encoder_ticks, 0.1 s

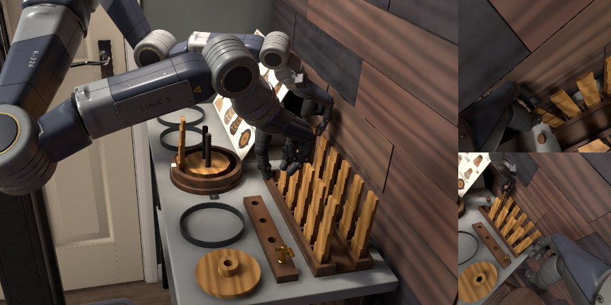R joints 102 57 -85 110 71 -69 -18, 398 -371 274, 0 0 -100, 94 34 0, 26, tips 15 26 124, 24 67 125, 6 67 125, -10 40 66, -21 39 59. L joints -22 40 -9 55 -13 -61 33, 622 -17 150, 1 -1 -100, -100 1 -1, 7, tips 14 -33 125, 24 -55 126, 6 -55 126, -10 -40 66, -21 -39 59. Torso joints 789. Base. Camera 149 -1027 703, 21 84 -50, 97 -23 3
3213,2695,1079,3300,2852,1259,1841,26,15,26,124,24,67,125,6,67,125,-10,40,66,-21,39,59,1802,2499,1945,2668,1896,1353,2425,7,14,-33,125,24,-55,126,6,-55,126,-10,-40,66,-21,-39,59,789,0,0,2048

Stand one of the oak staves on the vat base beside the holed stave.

3213,2695,1079,3300,2852,1259,1841,25,15,27,124,24,67,125,6,67,125,-10,40,66,-21,39,60,1802,2499,1945,2668,1896,1353,2424,0,17,-52,119,22,-47,123,6,-49,123,-10,-40,63,-21,-40,56,789,0,0,2048
